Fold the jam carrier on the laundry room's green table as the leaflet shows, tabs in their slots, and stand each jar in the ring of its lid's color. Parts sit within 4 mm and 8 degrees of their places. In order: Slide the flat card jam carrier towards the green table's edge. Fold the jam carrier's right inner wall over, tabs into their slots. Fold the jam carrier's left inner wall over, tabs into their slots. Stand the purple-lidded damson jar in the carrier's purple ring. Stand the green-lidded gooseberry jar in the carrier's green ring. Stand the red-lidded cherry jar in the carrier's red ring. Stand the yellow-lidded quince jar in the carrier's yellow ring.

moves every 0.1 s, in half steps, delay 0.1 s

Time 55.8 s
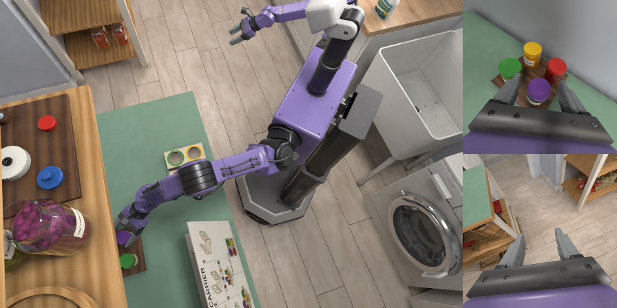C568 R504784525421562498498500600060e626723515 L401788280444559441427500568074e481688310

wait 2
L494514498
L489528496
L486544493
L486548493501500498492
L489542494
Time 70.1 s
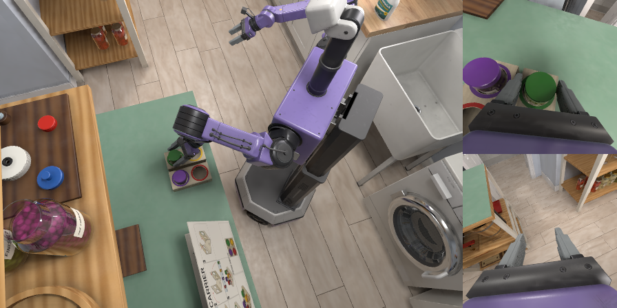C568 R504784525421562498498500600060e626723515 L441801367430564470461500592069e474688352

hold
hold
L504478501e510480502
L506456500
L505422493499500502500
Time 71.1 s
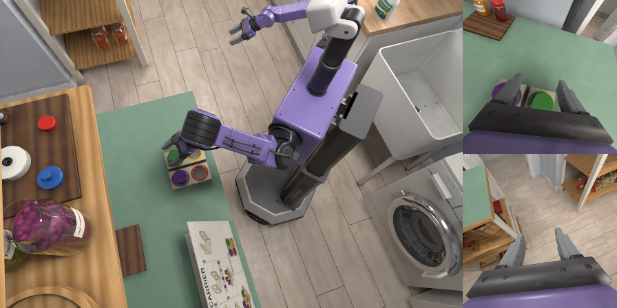C568 R504784525421562498497500600060e626723515 L436780356430564468458500591072e484671336

L434480395497488503500
L431486396497488503500
L431490396497488503500
L430494394499488504500
L430498394499488504500e502514458
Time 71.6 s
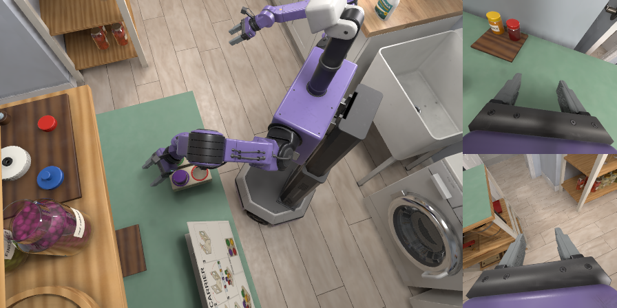C568 R504784525421562498497500600060e626723515 L421777333432562461450500586072e487671322

L430500394499488504500
L431500396497488503500
L431500396497488503500
L431502396497488501500
L431506396499488502500e485536476
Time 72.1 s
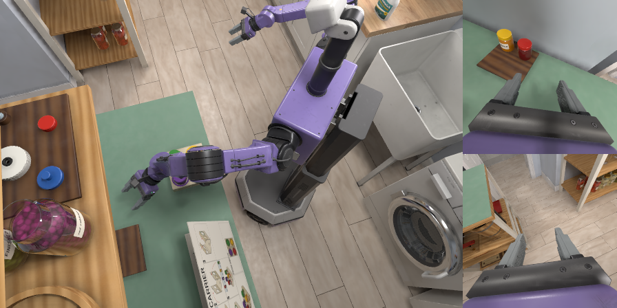C568 R504784525421562498497500600060e626723515 L405778310435561454442500581072e486677314

L431508396499490502500
L431508398499490504500
L430512400497490503500
L432516401497492501500
L433528408499494502500
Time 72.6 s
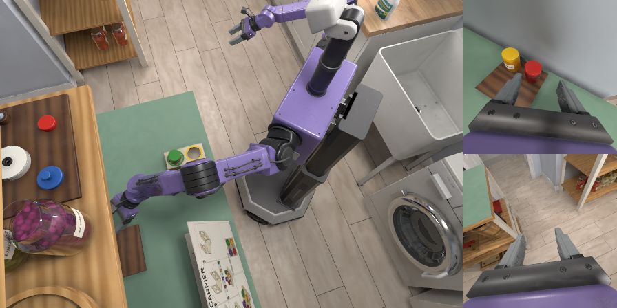C568 R504784525421562498498500600060e626723515 L389780287438559448436500577072e481688309

L442536419
L458540444
L474536471
L488524491
L497510501500500500500e492508510
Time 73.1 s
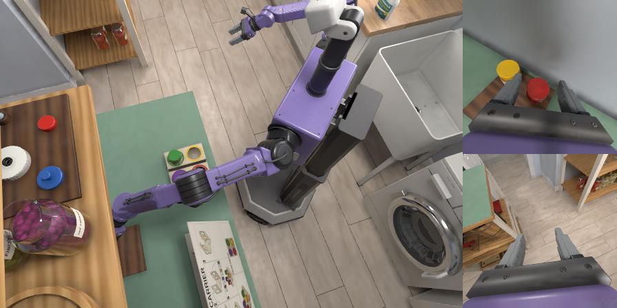C568 R504784525421562498498500600060e626723515 L380788275439559447435500576072e477700307

hold
hold
hold
L495516496
L490530492
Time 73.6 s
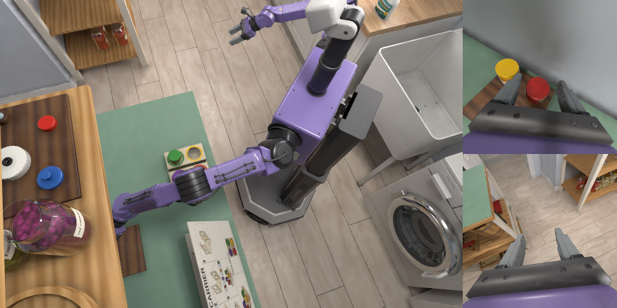C568 R504784525421562498498500600060e626723515 L380789275439559447435500576072e476701309

L487544489
L486550491500500500494
L491544495
L496530499
L500514500
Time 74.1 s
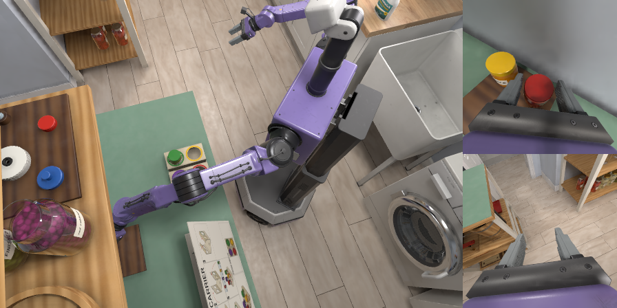C568 R504784525421562498498500600060e626723515 L378798273439559447434500575066e474710311

hold
hold
L500500500500500500481
hold
hold
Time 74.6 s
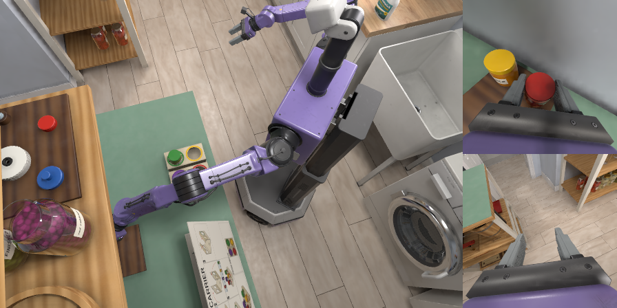C568 R504784525421562498498500600060e626723515 L378799273439559447434500575056e473711311

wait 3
L509486510
L524472522
L549460541
L574456561500496500500e524416492
L589458573500492500500e524414504
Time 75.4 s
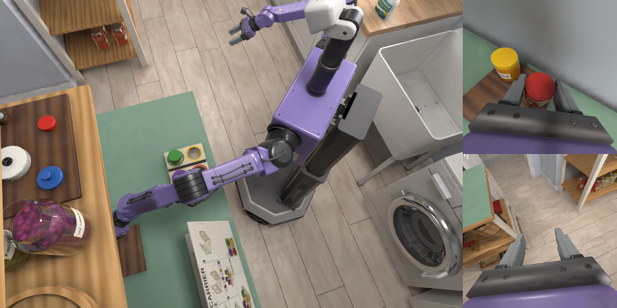C568 R504784525421562498498500600060e626723515 L387793281439559447434500575056e477700308

L594462576500490500500e521418518
L594468576500488500500
L595470577499486502500
L595472577500484500500
L597472578500484500500
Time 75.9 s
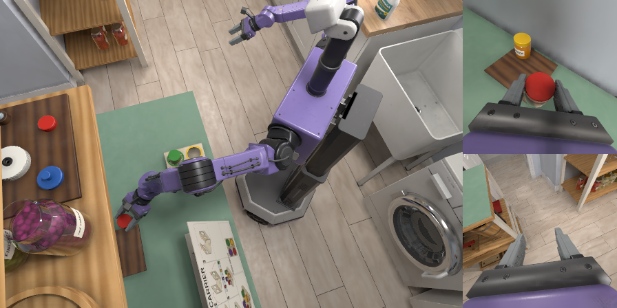C568 R504784525421562498498500600060e626723515 L406786297444559442428499569056e481684313

L597472578500484500500
L597472578500484500500e513454547
L597474578498484499500
L597476578498482499500
L599478579500482500500
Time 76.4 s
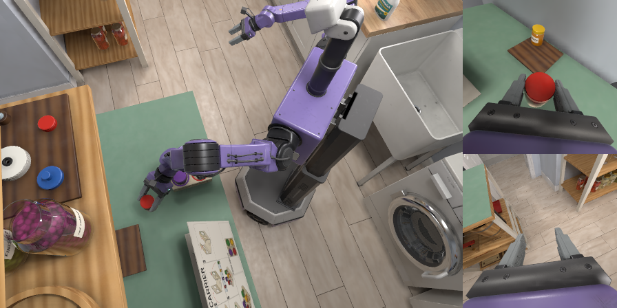C568 R504784525421562498498500600060e626723515 L430780316453559435419500559056e484674323

L598478580500484500500
L598480580500484500500
L598482580500484500500
L599486579500484500500e498492552
L598490580500486500500e495496556
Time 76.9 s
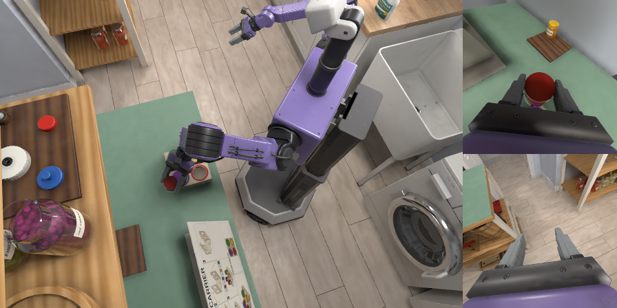C568 R504784525421562498498500600060e626723515 L450776332460559430413499550056e485670332

L598500580500486500500e488508562
L595514577501488498500
L577544562
L556568546501494498500
L531570526
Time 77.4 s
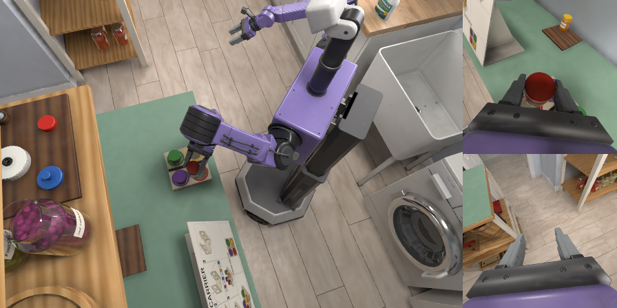C568 R504784525421562498498500600060e626723515 L469781347465559427410500543056e480676346

L515556512
L505532504
hold
hold
L502498501
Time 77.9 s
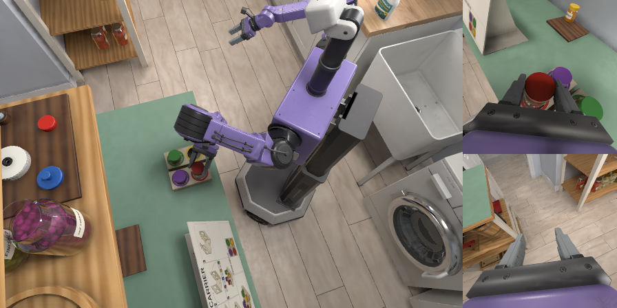C568 R504784525421562498498500600060e626723515 L471789348466559427409500542056e476683350

hold
L502502501
L502516501
L502532501
L502546501
L500552500
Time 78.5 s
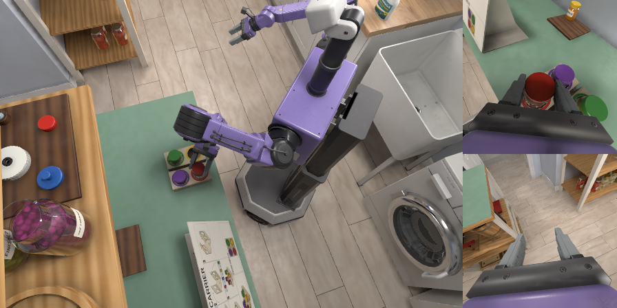C568 R504784525421562498498500600060e626723515 L471794348466559427409500542056e475687352

L502546501
L502534501
L502518501
hold
hold
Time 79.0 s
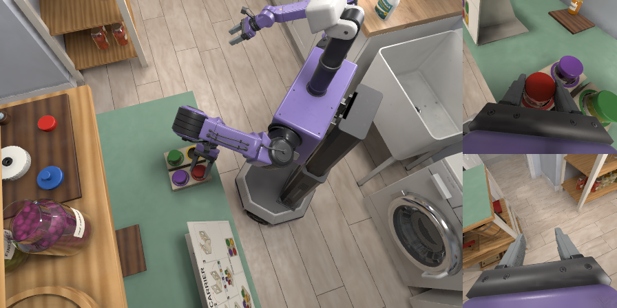C568 R505784525421562498498500600060e626723515 L471800348465558426409499542056e473693355

hold
L501508498501500498513
hold
hold
hold
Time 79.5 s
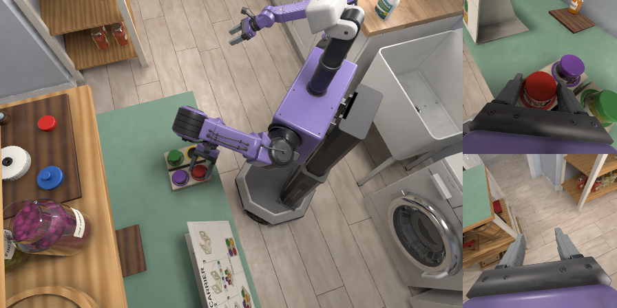C568 R504784525421562498498500600060e626723515 L471801348466558426409500542069e472694355

hold
hold
hold
L501476504
L499452504e517454489
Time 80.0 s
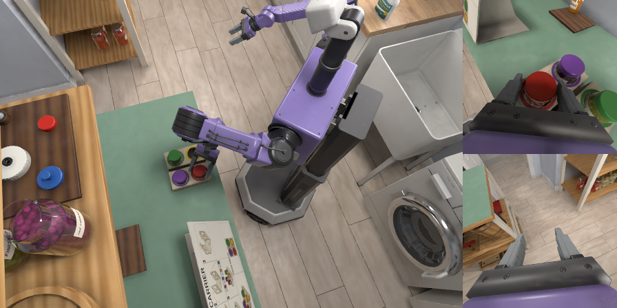C568 R504784525421562498498500600060e626723515 L471800348466559426409500542069e473693355

L481428487500502500500e525428466
L463420461e532418441
L439434433500504500500e532428424
L425456413500504500504
L416476404499506502500
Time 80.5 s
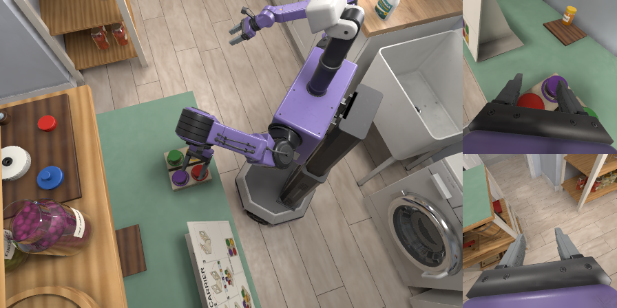C568 R504784525421562498497500600060e626723515 L462786339465559428410500544073e479678342

L413488400497506501500
L413494400497508501500
L413496400497508501500e513494445
L413498400499508502500e512498449
L413500400499508502500e509504452
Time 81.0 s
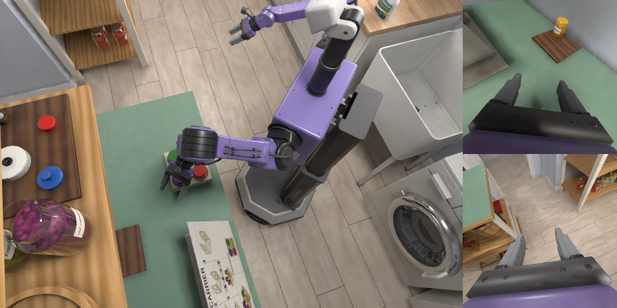C568 R504784525421562498497500600060e626723515 L442784317461559430413500549073e482675327

L413502398500508500500e507510451
L413504398498508499500
L412504398497510501500
L412504398499510502500
L412504398499508502500
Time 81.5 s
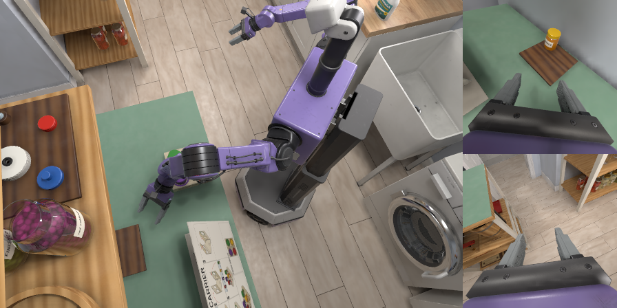C568 R504784525421562498497500600060e626723515 L423785295456559432416500554073e483679316

L413504398500508500500
L413504398497508501500e491542465
L413506400499508502500e490548469
L413506398499506502500
L413506398500506500500
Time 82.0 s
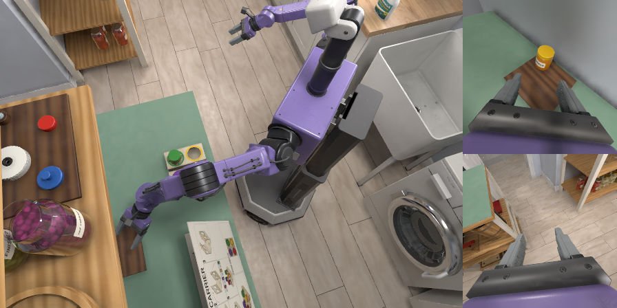C568 R504784525421562498498500600060e626723515 L403787273453559435419500559073e482689307

L415506401
L421506407
L439504427
L457502448
L478500473
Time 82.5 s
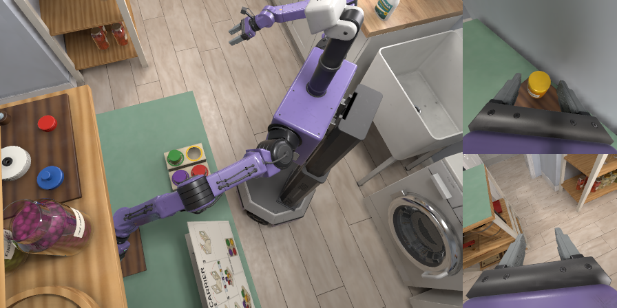C568 R504784525421562498498500600060e626723515 L387789254452560436420500560073e479704303

L490498488
hold
hold
hold
L495514496
L492530493
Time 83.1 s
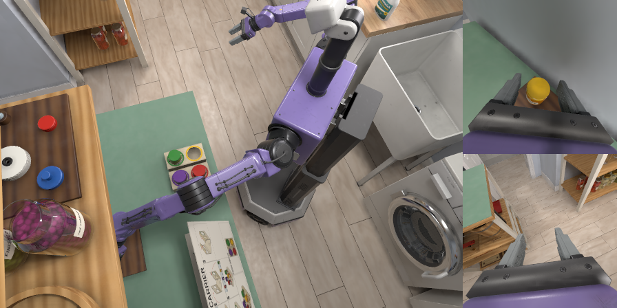C568 R504784525421562498498500600060e626723515 L386789252451559436420500560073e478706303

L489544490
L490550488500500500493
L495542492
L499530497
L500516500
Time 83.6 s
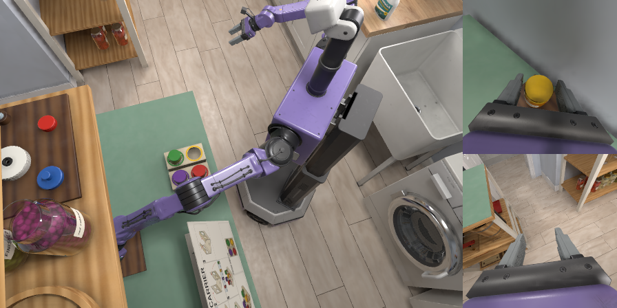C568 R504784525421562498498500600060e626723515 L384798250452559435420500560066e476716306

hold
hold
L500500500500502500482
hold
hold
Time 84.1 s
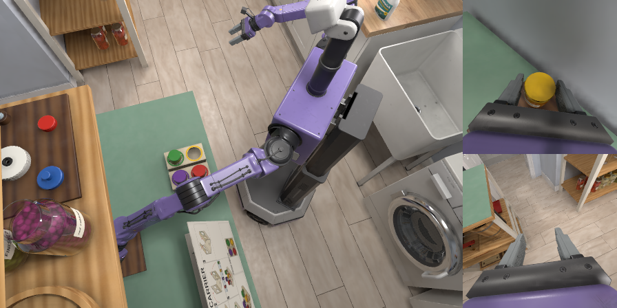C568 R504784525421562498498500600060e626723515 L384799250451559436420500560055e475717306

hold
hold
L500498500500500500490
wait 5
L500496500
hold
hold
hold
L508484513
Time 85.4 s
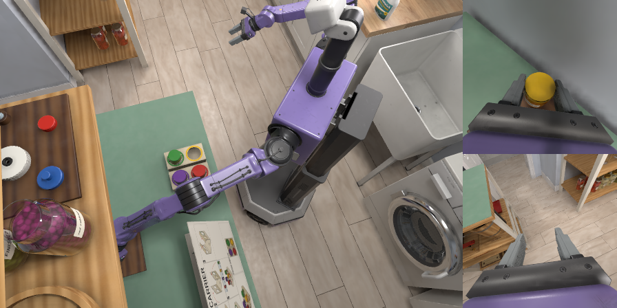C568 R504784525421562498498500600060e626723515 L384799250451559436421500561056e476716306

L519472530
L536462560e512418496
L553460583e513406505
L564462600500502500500e515404512
L569466604e517412519
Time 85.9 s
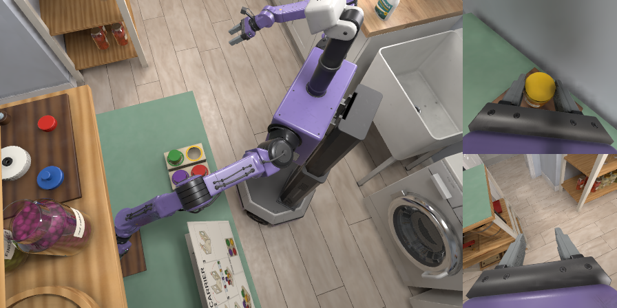C568 R504784525421562498498500600060e626723515 L391793262451559436421500561056e478700306

L568470606500504500500
L568474606500504500500
L568474606500506500500
L568476606500506500500e512442538
L567476607500506500500
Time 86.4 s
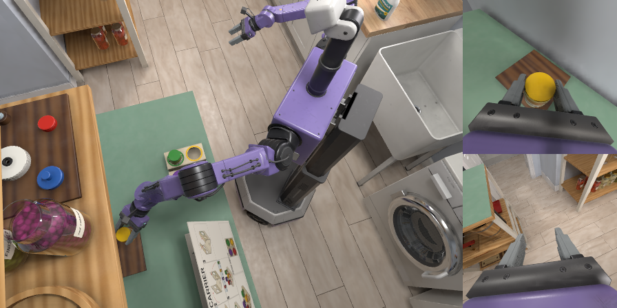C568 R504784525421562498498500600060e626723515 L406787285448559438423500564056e482684311

L567478607500506500500
L567478607498506499500
L567478607498506499500
L567480607500506500500e507466551
L567480609500506500500e508468554
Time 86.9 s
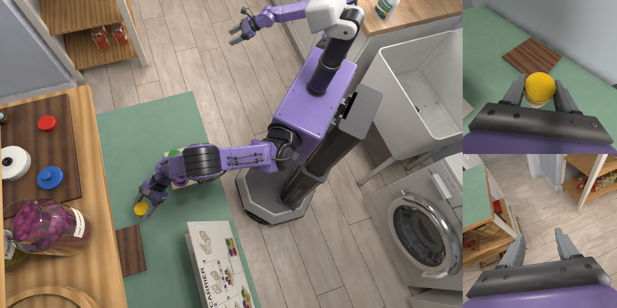C568 R504784525421562498498500600060e626723515 L421782309445559440426500568056e485674321

L569480610500506500500e506472555
L569480610500508500500e506476553
L569482608500508500500e506480555
L569486608e504486559
L569486608501506498500e503490561
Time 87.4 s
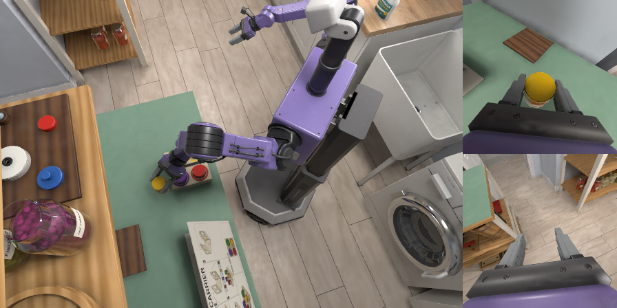C568 R504784525421562498498500600060e626723515 L437777333442558443430500571056e486669333

L569488610501506498500
L569492610501506498500
L570496611500506500500
L571506609
L568518606500504500500
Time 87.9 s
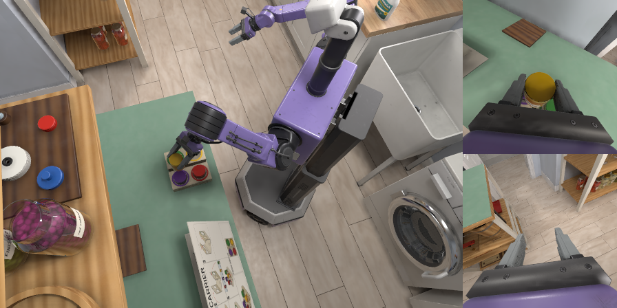C568 R504784525421562498498500600060e626723515 L452775357439558446433500574056e486669349

L557544589501504498500e486544591
L542566566e481558587
L526570539
L513556517
L505532504
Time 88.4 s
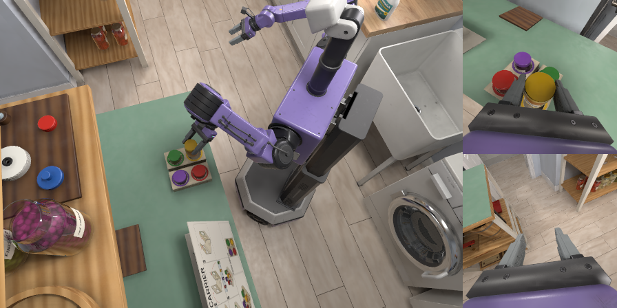C568 R504784525421562498498500600060e626723515 L462786372439558447435500576056e482680365

hold
hold
hold
hold
hold
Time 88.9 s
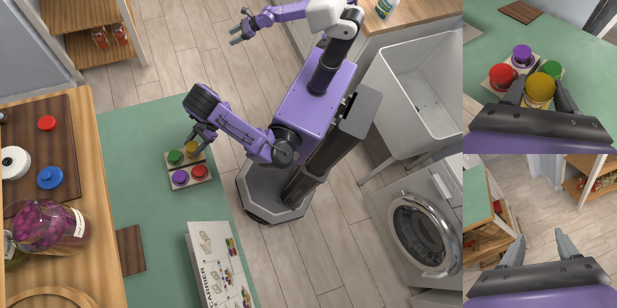C568 R504784525421562498498500600060e626723515 L462789372439559447435500576056e482682366

L502500501
hold
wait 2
L500516500
L501534498
L503550499
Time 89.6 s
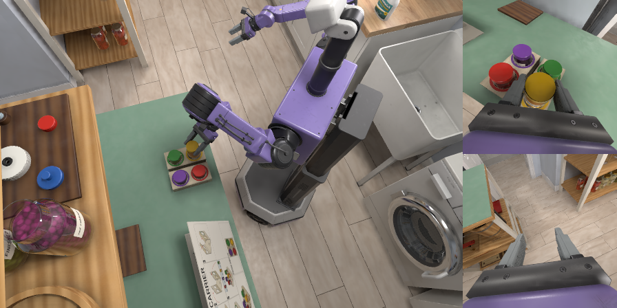C568 R504784525421562498498500600060e626723515 L462790372439559447435500576056e481684367

L502554501
L502546501
L502534501
hold
L503506499
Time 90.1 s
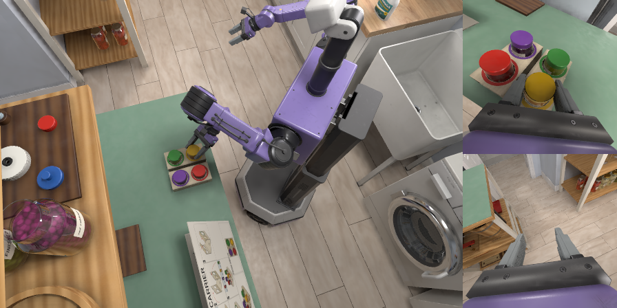C568 R504784525421562498498500600060e626723515 L462800372439559447435500576056e479692371

hold
hold
L501504498501500498513
hold
hold
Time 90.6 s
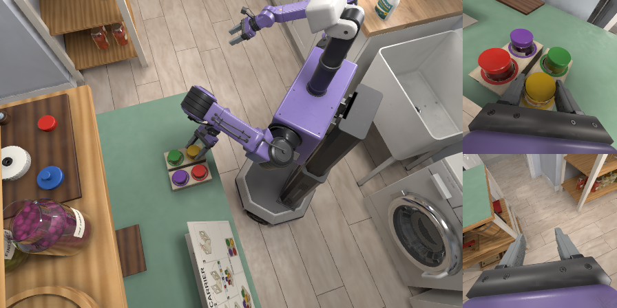C568 R504784525421562498498500600060e626723515 L462801372439559447435500576069e479692371

L500500500
L500496500
L500476500
L502450501
L513416505
L526392510e539410469
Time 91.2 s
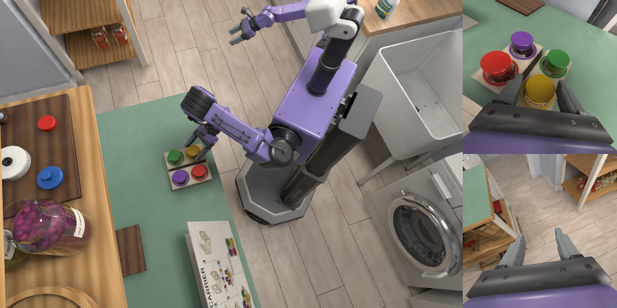C568 R504784525421562498498500600060e626723515 L463796372439559447435500576069e480686368

L543384516
L555394520
L551420518
L538446514
L519472507
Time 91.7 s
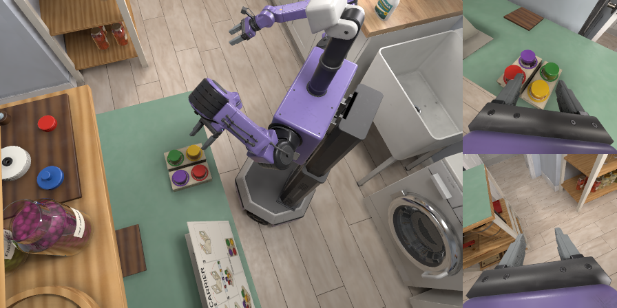C568 R504784525421562498498500600060e626723515 L473772376439559448435500576069e489670362

hold
hold
hold
hold
hold
